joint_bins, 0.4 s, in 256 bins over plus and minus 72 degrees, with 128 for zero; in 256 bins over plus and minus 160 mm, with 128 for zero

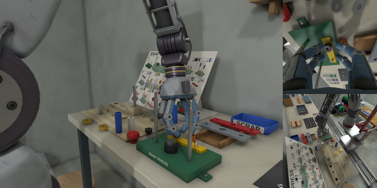R joints -14 28 119 -17 44 39, 726 52 875, -10 -23 -97, 98 -21 -6, 31, tips 18 -23 147, 18 23 147, -18 23 147, -18 -23 147. Torso joints 374. Camera 325 -316 1104, 57 79 -22, 81 -59 -2

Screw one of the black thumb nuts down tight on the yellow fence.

129 121 141 115 102 60 62 128 128 128 128 128 128 128 128 128 128 128 128 128
